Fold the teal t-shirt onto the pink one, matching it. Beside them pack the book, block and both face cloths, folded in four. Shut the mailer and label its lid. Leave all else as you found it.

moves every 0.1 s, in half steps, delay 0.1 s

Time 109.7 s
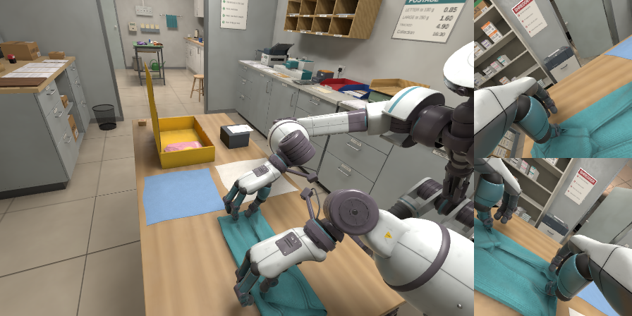C531 R514622372477597490411475462025t521535653i530581655m506581655e568605498 L520620317481598492590520538025t521465653i530419655m506419655e653600276

R486486499500500496500i500501500 L486486493
R486478503502500496500m500501500 L490480491502500498500t500501500
R486470507502500496500t501499500i500501500e492478498 L493474490t500502500i500499500m500499500
R485464509502500494500t501498500i500501500m500501500e490472499 L493468488500500498500
R485458513502500494500e490470499 L495464488500500498500i500499500m500499500
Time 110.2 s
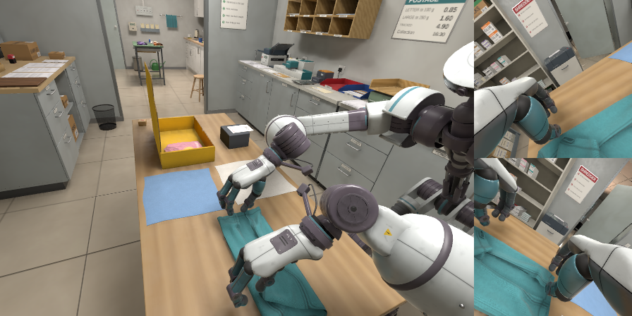C531 R510616372480598492410478462027t521534653i530582655m506582655e567602497 L517615314482598493590519538028t521466653i530418655m506418655e650598277

R487452515502500494500i500502500m500502500 L497458488t500501500i500499500m500499500
R489452517502500496500t500499500 L499458490502500498500i500499500
R493470510i500501500m500501500 L498474494
R498490504500500498500
hold
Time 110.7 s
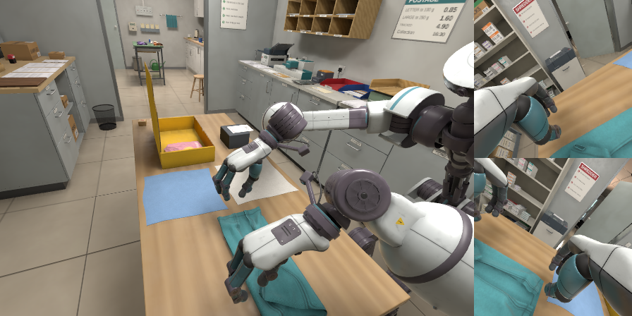C531 R508606376484598493410482461031t522532653i530584655m506584655e565595497 L516606312484598494591517539031t521467653i530417655m506417655e648593277

R498500500
R500498502 L502500500500502500500
R499494518 L510498497498514500500
R498488534502500498500 L516498493498526500500i500499500m500499500e529494478
R498484542502500496500 L521500491500532498500
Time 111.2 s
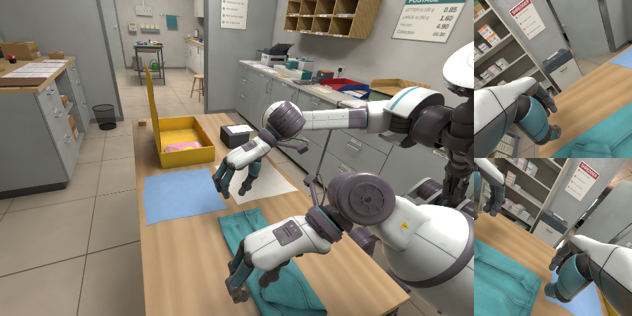C531 R507606378485599493409483461031t522532653i530584655m506584655e565595498 L517606311484598494593518532031t521467653i530417655m506417655e650593276

R500482542 L523498491502534498500
R498486542500500496500 L521500491502534500500
R498486540502500496500 L519502491500534500500t500501500m500499500
R498486540502500496500e506484528 L519502491500534498500
R498486540502500496500e508482533 L520502493502534498500
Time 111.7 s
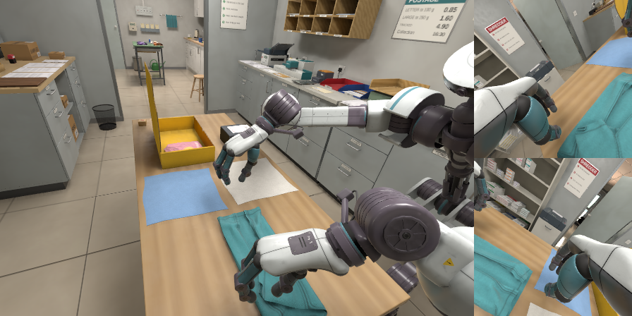C531 R507601390488599495409486461031t522532653i530584655m506584655e567593506 L523606309483599498599517502032t521468653i530416655m506415655e658593270

R500486538502500496500 L520502493502534498500
R500484538502500496500 L518502495502534498500t501501500i500499500
R500484538500500496500 L516500493502534498500
R500486538500500496500 L516502493500532498500e512496493
R502488538502500496500 L518502495500532498500
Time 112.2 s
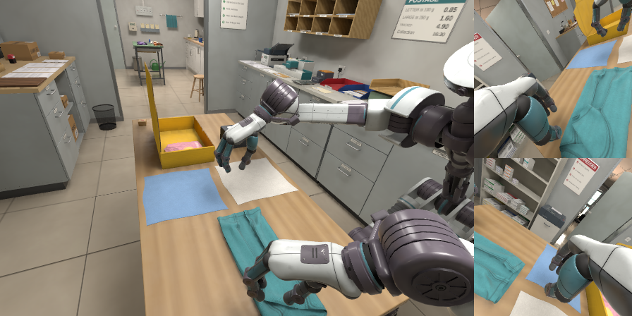C531 R507598399490599496409489461031t522532653i530584655m506584655e570589514 L528607308485599504595515474034t521469653i530415655m506415655e663593268

R500486538502500496500 L518502497500534498500t500501500i500499500m500499500
R500486536502500496500 L516502499502534498500
R500488536502500496500 L514502499502534498500
R502488536502500496500 L514504497500534498500
R502486536 L516504499500532498500
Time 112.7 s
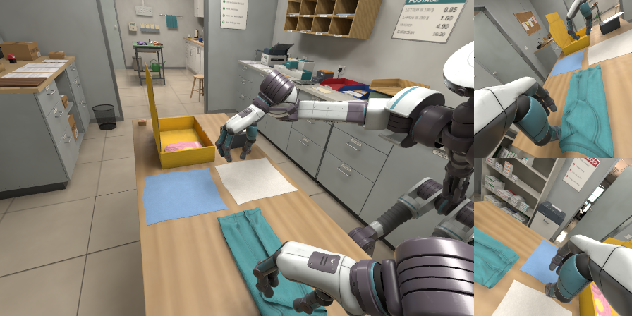C531 R507594410494600498408493461031t522532653i530584655m506584655e572587521 L533607307488599508581515443036t521470653i530414655m506414655e663593267

R502486534502500496500 L516506499500530498500
R502488534 L516512499500530498500
R504490532500500496500e511486523 L514520499498530498500
R504490534500500496500 L514524501498528498500
R504488534502500496500 L514526503498528498500
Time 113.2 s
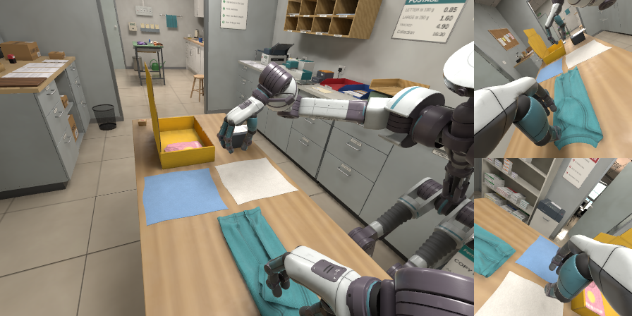C531 R508591419496600499408496460031t522532653i530584655m506584655e575585527 L537610307491599510563514424036t521470653i530414655m506414655e661595269

R504490532502500496500 L514530501500528498500e488502507
R504488530502500496500 L512534501500528498500
R504490528 L512532501498526498500
R503494518500500498500 L508520502498518498500
hold
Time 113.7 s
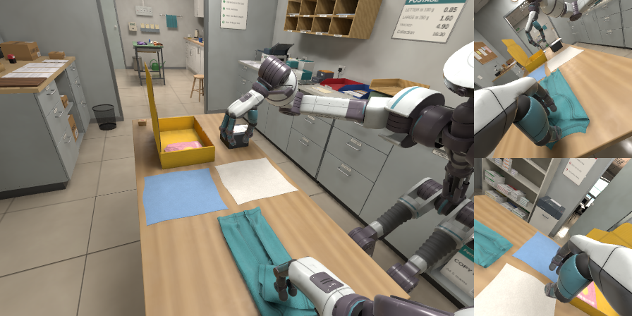C531 R510588428499600500408499460031t522532653i530584655m506584655e578582533 L541619308494599511540513409036t521470653i530414655m506414655e658597272

R500500500
hold
L500502500t500502500i500499500m500499500
L502508502m500498500
L504512504t500501500m500499500
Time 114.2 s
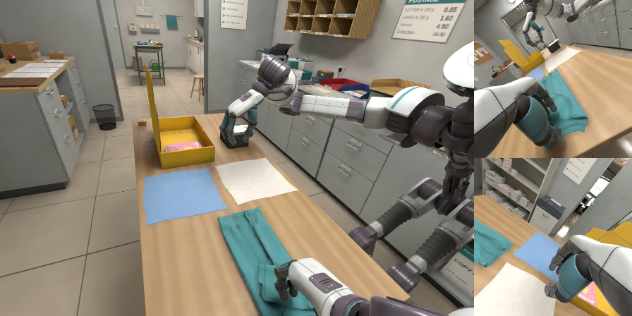C531 R510588428500600500408500460031t522532653i530584655m506584655e578582533 L541619308495599511539512409037t521471653i530413655m506413655e657597272

L506514504498500498500t500502500i500498500m500498500
L506514504t500501500i500499500
L504512504t500503500i500497500m500497500
L502512502498500500500
L500510502
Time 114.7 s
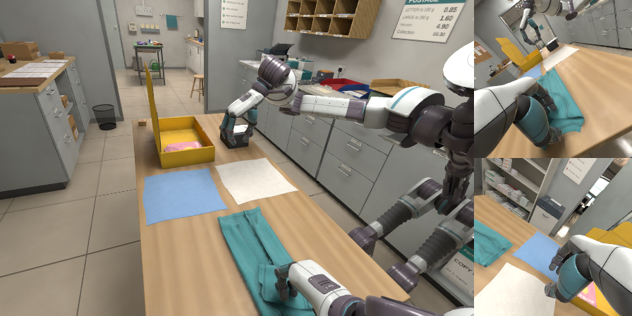C531 R510588428500600500408500460031t522532653i530584655m506584655e578582533 L542622309496599510539511409043t521473653i530411655m506410655e658599272

L500510500
L500508500
L500508500
L500508500
L500508500
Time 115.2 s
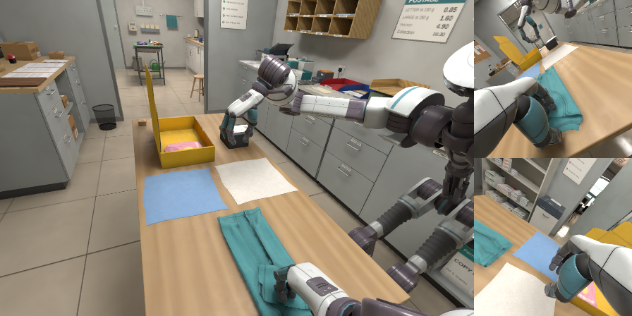C531 R510588428500600500408500460031t522532653i530584655m506584655e578582533 L542625309496599510539510408045t521474653i530410655m506409655e658600272

L500506500
L500504500
L500504500
Lm500500499
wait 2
L500504502t500499500i500503499m500501500
L498504504t500498500m500500501
L498504506t501490499i500507499m500502500
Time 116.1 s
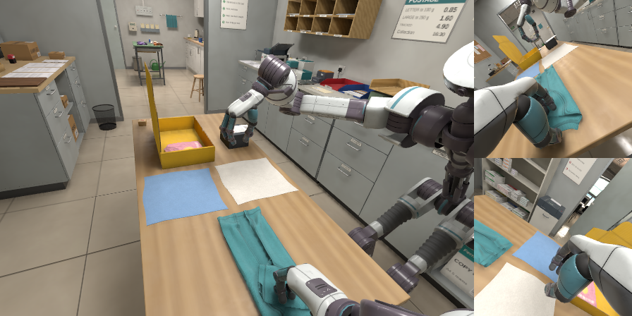C531 R510588428500600500408500460031t522532653i530584655m506584655e578582533 L542626309496599509539510408044t521474653i530410655m506409654e658601273

L498504506t501486498i499508499m500504499
L498504506t502480495i499512497m500507498
L498502506t502481495i500512497m500508498
L498500504i500510498m500507499
L498500504t500493498i500506499m500505499
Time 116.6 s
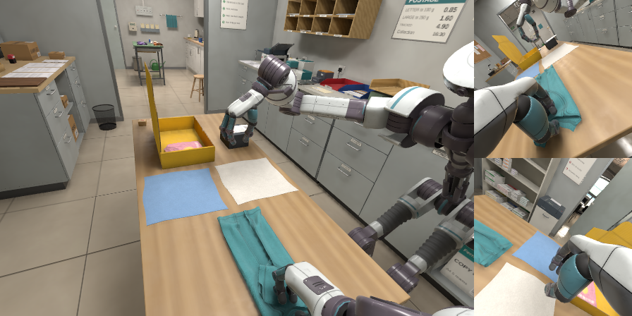C531 R510588428500600500408500460031t522532653i530584655m506584655e578582533 L542626310496599510539510408012t523453649i529425651m506417653e658601273

L498500504t500495499i500505499m500505499
L498502504t500495499i500505499
L498502504t500495499i500505499m500504500
L498502506t500494499i500507499m500504501
L498500506t501493498m500504500
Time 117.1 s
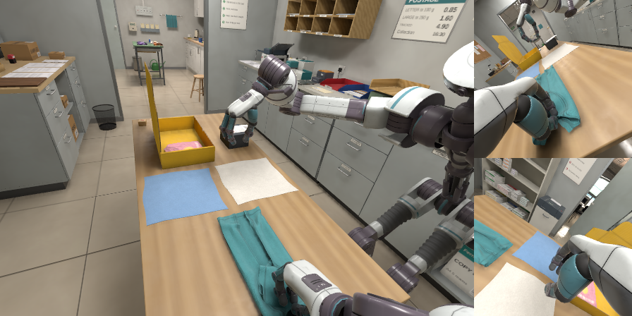C531 R510588428500600500408500460031t522532653i530584655m506584655e578582533 L541626311496599510539510408000t523447648i530429652m506424651e657601273

L498500504t501492498i500509498m500504500
L498502504t502492498i500509497m500503500
L498502504t502492498i499510497m500503500
L498502504t502493498m500503499
L498500504t502492497i499509497m500503499
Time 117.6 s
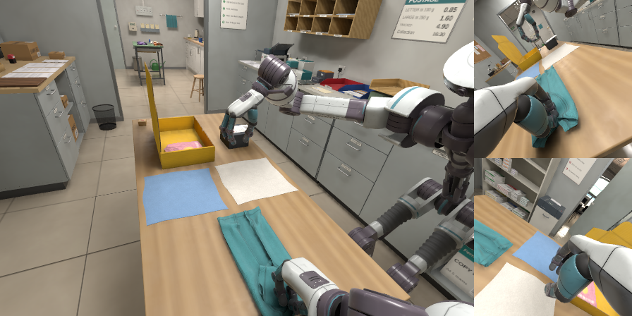C531 R510588428500600500408500460031t522532653i530584655m506584655e578582533 L541626313496599510539510408000t522443648i530433652m506430652e656601274

Li500510497
Lt503491497m500502500
L500502500i500511496
Lt503490497m500502500
Lt503489496i499511495
Li499512495m500503499
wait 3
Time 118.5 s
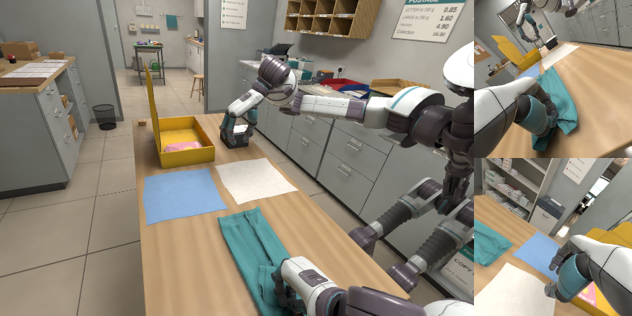C531 R510588428500600500408500460031t522532653i530584655m506584655e578582533 L540626313496599510539510408000t520444649i530433653m506434651e656601274

L498482504494500498500
L498464508490500495500
L495456512488500495500e480460501
L495458514486500495500
L493458516486498493500
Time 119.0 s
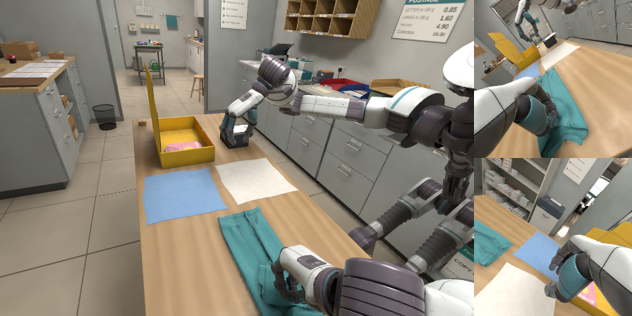C531 R510588428500600500408500460031t522532653i530584655m506584655e578582533 L540620315499600502539503408000t520444649i530433653m506434651e653596274

L493460520486500493500t501508504i500499501m500498503
L491460524488500495500t501506504i500501501m500500503
L489460525488500495500i500502501m500501502
L486462529486500493500m500501500
L486466533486500493500t501492498i499506498m500503499
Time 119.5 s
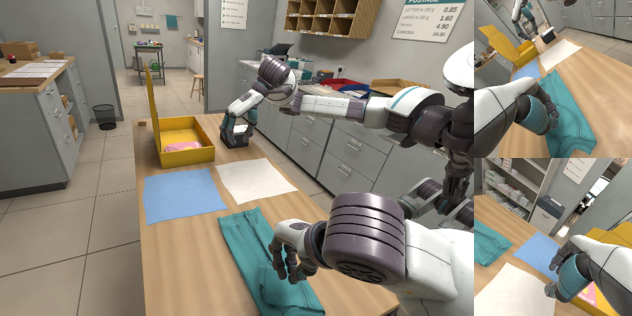C531 R510588428500600500408500460031t522532653i530584655m506584655e578582533 L538610319503600492539491408000t521450653i530433655m506434654e646587278

L491478524t502482493i499512495m501506497
L495492510496500500500t503481493i499512495m501506497
Lt502490496i500508497m500503499
Lt501498499i500502499m500500501
Lt501501500i501500500m500499501
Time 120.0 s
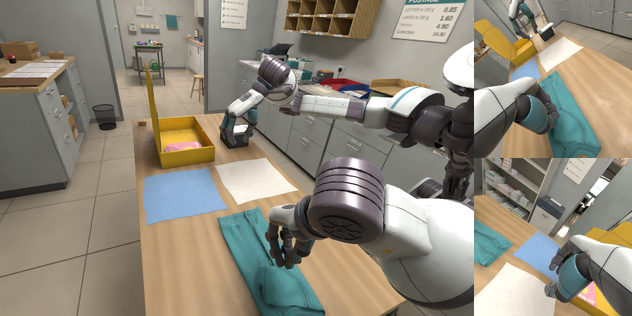C531 R510588428500600500408500460031t522532653i530584655m506584655e578582533 L536605324506599485539483409000t520447652i530435654m506437653e641582281

hold
L504500492504500502500t501500500m500499500
L511502477510500505500t500503500i500498500m500497500
L516506467516500507500t500506500i500496500m500495500
L518508465518500507500t500509500i500493500m500492500
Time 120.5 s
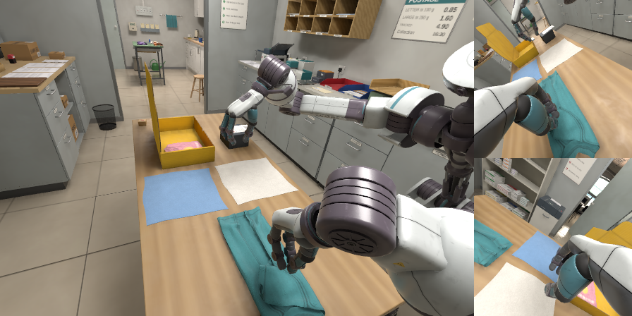C531 R510588429500600500408500460031t522532653i530584655m506584655e579582533 L537605321504599489539489409000t521450652i531433655m506434654e643584279

L518512467516500507500t500505500i499497500m500496500
L516512471516500507500t500505501i499496501m500495501
L514514473518500507500t501503501i499497500m500496501
L513514475518500507500t501506501i500494500m500493501
L513516475518500507500t500502500i500497500m500497500
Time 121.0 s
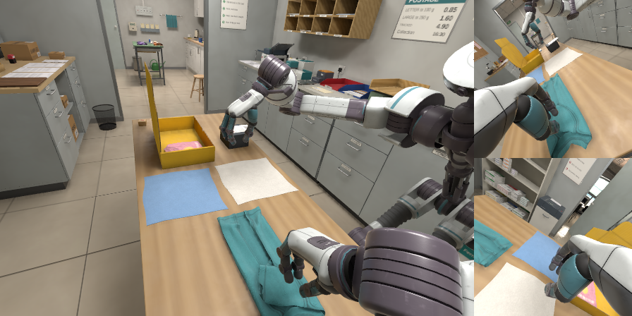C531 R510588428500600500408500460031t522532653i530584655m506584655e579582533 L541608314497600505539506408013t521459653i530426655m506425655e652592274

L511518477516500507500t500504500i500495500m500496500
L511520479516500507500t500502500i500499500m500499500e527522490
L511522481516500505500t500505500i500496500m500496500
L511526481514500505500t500502500i500499500m500498500
L509530484514500507500t500504500i500496500m500495500
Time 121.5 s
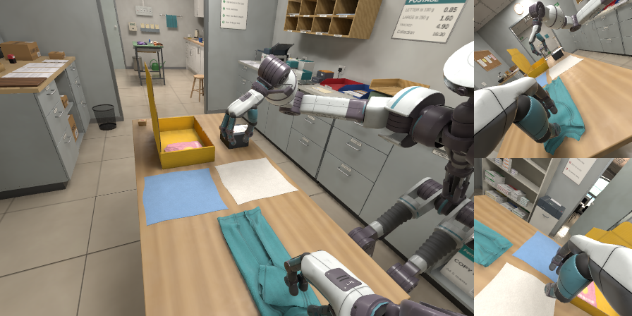C531 R510588428500600500408500460031t522532653i530584655m506584655e579582533 L544612309492598519539521410023t521464653i530421655m506421655e660599271

L507530484514500507500t500502500i500498500m500498500
L505530486514500505500t500505500i500495500m500496500
L502526492512500505500t500507500i500493500m500494500
L502522498
L502518500
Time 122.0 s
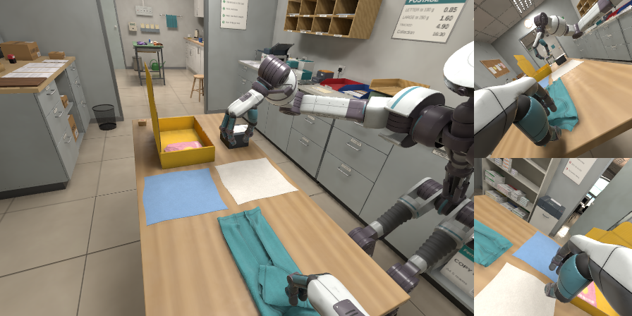C531 R510588428500600500408500460031t522532653i530584655m506584655e579582533 L546621306486594531537534414038t521471653i530413655m506413655e665607271

L500516502
L500512500
L500504500
hold
hold
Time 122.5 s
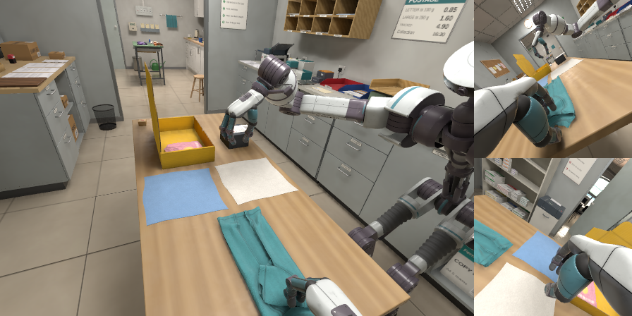C531 R510588428500600500408500460031t522532653i530584655m506584655e579582533 L546623306486594531537534414042t521473653i530411655m506411655e666609271

hold
L498504506
L495506510
L493506514
L493502514
L493502516e494498502
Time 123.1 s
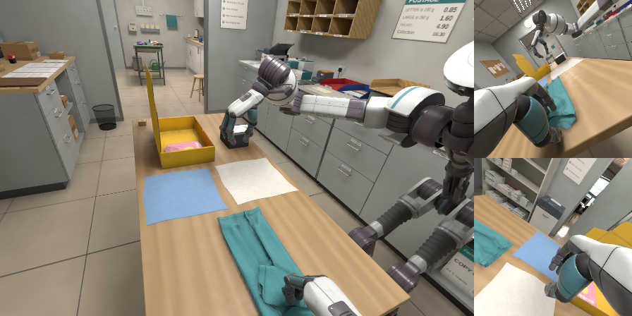C531 R510588428500600500408500460031t522532653i530584655m506584655e579582533 L545624307486594531537534414042t521473653i530411655m506411655e665609272

L493502516t501501500e494500502
L493502516e494500502
L493502516
L493502516
L493502518
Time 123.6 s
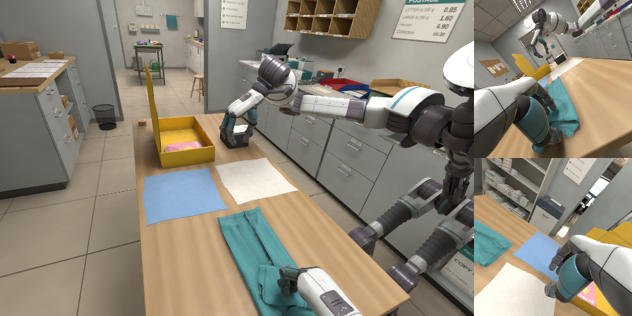C531 R510588428500600500408500460031t522532653i530584655m506584655e578582533 L543624311486594531537534414043t522474653i530411655m506411655e664609272

L491502518
L491502516
L495502510
hold
hold
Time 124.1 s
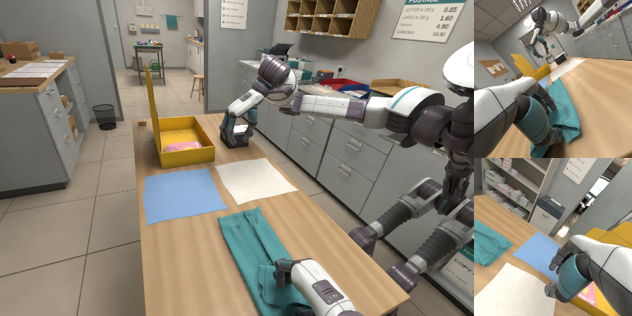C531 R510588428500600500408500460031t522532653i530584655m506584655e578582533 L542624316486594531537534414043t522474653i530411655m506411655e662610274

L500504500496500498500t500499501i500501500m500501500
L498506500490500495500t500499500i500502499m500502499
L498506502488500495500t500498500i500503500
L498506502486500495500t500494499i500505499m500503499
L498506502486500493500t500488497i500509498m500505499
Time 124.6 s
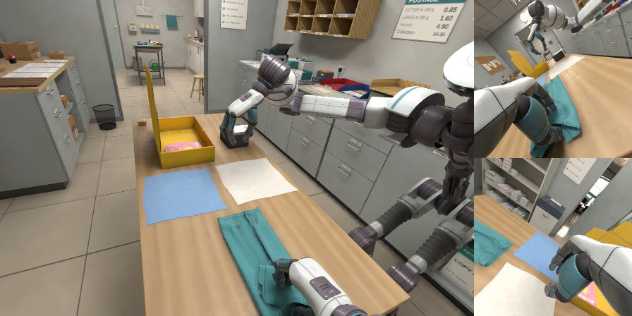C531 R510588428500600500408500460031t522532653i530584655m506584655e578582533 L542625315489596525538528412038t522471653i530413654m506413654e661608274

L498506502488500493500t501480495i500513497m500508498
L498502502488500495500t501482495i500512497m500507498
L500500502488500495500t501489497m500505499
L500502502486500495500t500499500i500502500
L500504502488500495500t500505502i500498501m500501501
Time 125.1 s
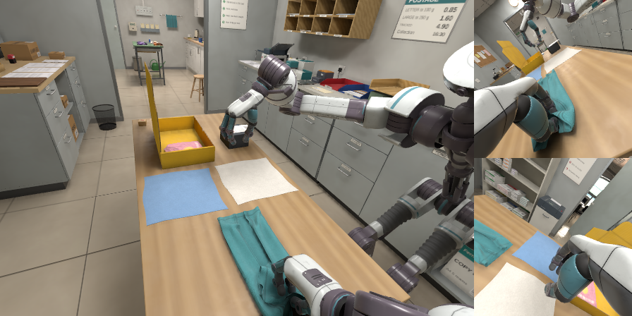C531 R510588428500600500408500460031t522532653i530584655m506584655e578582533 L541626315493599515539516409006t523451648i530427651m506421652e658604274

L498502500492500498500t499507503i500498502
Lt499507503i500497502m500500501
Lt499506502m500500501
hold
Lt500503501i500498501m500501501
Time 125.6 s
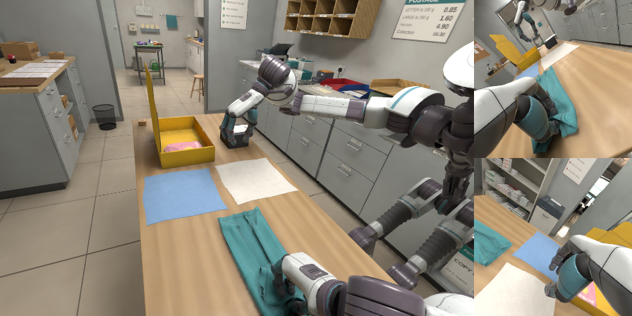C531 R510588428500600500408500460031t522532653i530584655m506584655e578582533 L541626315496600508539509408014t522458652i530425653m506422653e657602274

hold
Lt500502501i500498501m500500501
L498504502500500498500i500497501m500499500
L498506504
L498506506
Li500498500
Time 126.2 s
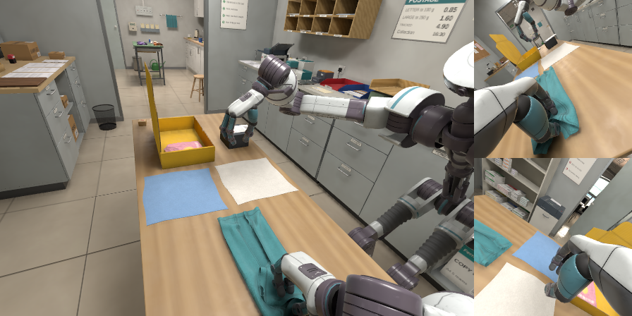C531 R510588428500600500408500460031t522532653i530584655m506584655e578582533 L541626316497600508539509408019t521462653i530424654m506423654e656602274

L498506504t501491498i500504499m500502500
L498506504t502482495i500509497m500505498
L498506506t502478493i500512496m500506498
L498506504i500510497e500496498
L498504502m500504500
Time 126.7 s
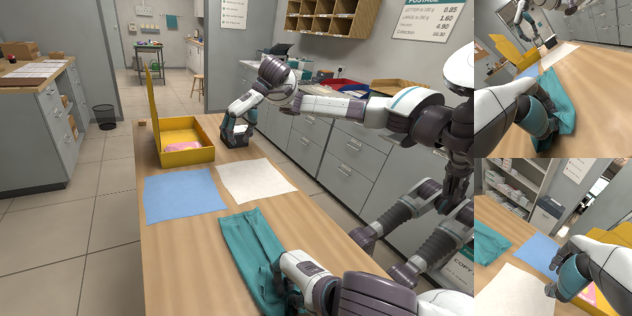C531 R510588428500600500408500460031t522532653i530584655m506584655e578582533 L541627317497600508539509408001t522450650i530430652m506427652e656602275

L498504502
L498506504t501487495i499510497m500504499
Lt501486495m500504499
L500506502t501485495i499511497
Li500511496m500504499
hold
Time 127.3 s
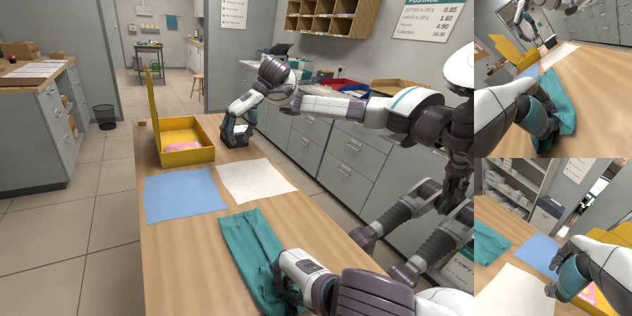C531 R510588428500600500408500460031t522532653i530584655m506584655e578582533 L540626318496600508539509408000t522451651i530431653m506430653e655602275

Lt502483494i500512496m500504499
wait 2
Lm501505498
Lt502482493i499513495
L500502500
L500496502498500500500
L498490502496500498500i500513495
L498484502496500498500
L498482502
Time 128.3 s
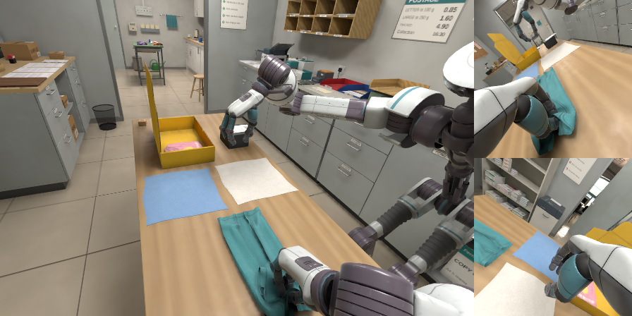C531 R510588428500600500408500460031t522532653i530584655m506584655e578582533 L540625318497600507539507408000t522451651i529430654m506432652e655601275

L500484502496500500500
L500484500496500498500
L500482502496500498500
L500486502
hold
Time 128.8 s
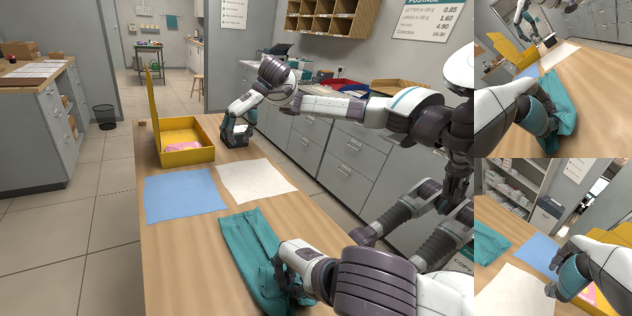C531 R510588428500600500408500460031t522532653i530584655m506584655e578582533 L540620318498600503539503408000t522451651i529431654m506432652e653598275

hold
L498496502
L495480510492500496500
L491464520484500493500
L488456527480500491500
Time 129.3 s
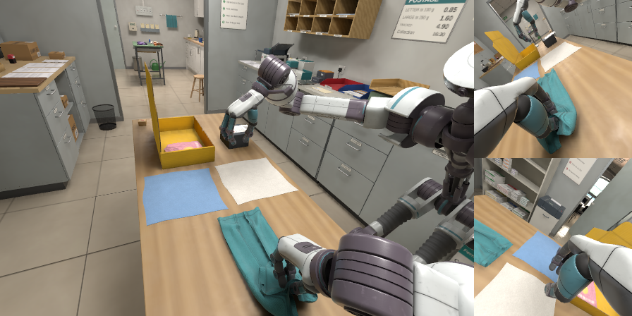C531 R510588428500600500408500460031t522532653i530584655m506584655e578582533 L540618319500600501539501408000t522451651i529431654m506432652e651596276

L488458529478500491500
L486464529478500491500e461448522
L484470529480500491500
L484472533482500493500
L484476535482500493500
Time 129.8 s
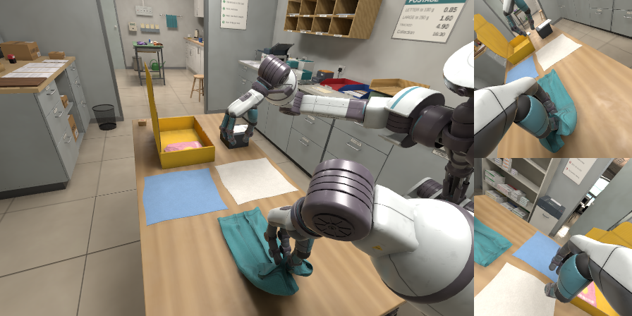C531 R510588428500600500408500460031t522532653i530584655m506584655e578582533 L536607326509598481538479410000t522451651i530431654m506432652e640583282

L484478537482500493500
L484480541482500493500
L482482541482500493500
L482486541482500493500
L482490543482500493500
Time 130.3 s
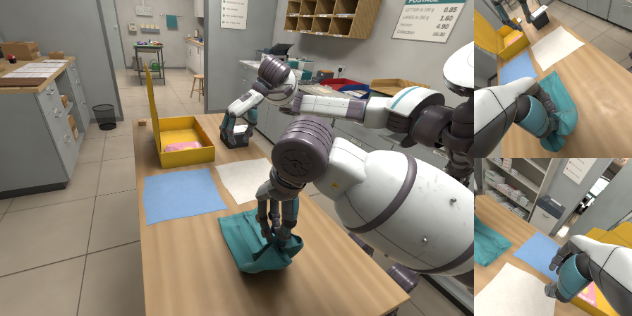C531 R510588428500600500408500460031t522532653i530584655m506584655e578582533 L532602336515593465536462415000t522451651i530431654m506432652e629575291

L482494543482500493500
L481498545482500493500
L479504545480500493500e465470552
L479512545478500493500e465460554
L481514547480500493500e469458554
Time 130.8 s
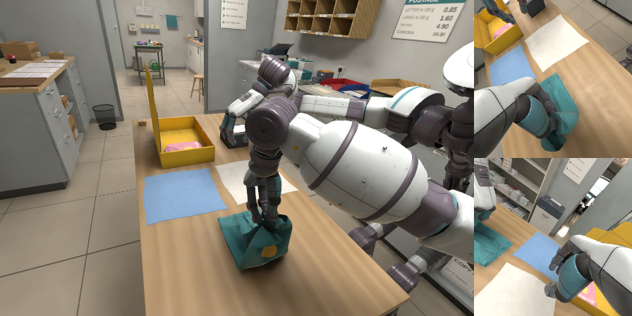C531 R510588428500600500408500460031t522532653i530584655m506584655e578582533 L527601347522584450533445423000t522451651i530431654m507432652e619567305

L481518547480500491500e468472562
L482520543482500493500
L486516527488502495500
L495506510
hold
